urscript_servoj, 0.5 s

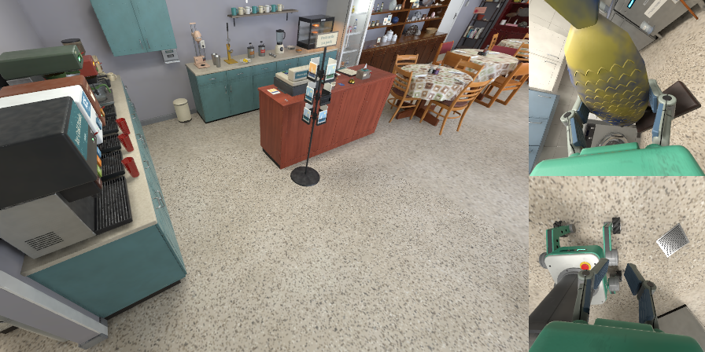R joints 80 9 23 117 -148 -42 -22, 221 -197 621, 0 0 -100, -26 -96 0, 28. L joints 123 -15 18 138 -157 -95 -52, 471 167 983, 97 0 -23, -18 -62 -76, 83. Torso joints 347. Base. Camera -2926 3331 2044, -72 -14 -68, -19 98 -1
servoj([1.3937, 0.1561, 0.3955, 2.0384, -2.5834, -0.7402, -0.3922]) # right
rq_move(193) # right
servoj([2.1406, -0.2556, 0.3113, 2.4060, -2.7475, -1.6551, -0.9094]) # left
rq_move(73) # left
set_torso([0.347])
set_base([0.000, 0.000, 0.0000])

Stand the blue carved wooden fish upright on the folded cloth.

servoj([1.3931, 0.1559, 0.3959, 2.0392, -2.5843, -0.7424, -0.3912]) # right
servoj([2.1409, -0.2555, 0.3118, 2.4071, -2.7468, -1.6562, -0.9092]) # left
rq_move(95) # left
set_base([0.161, 0.000, 0.1543])
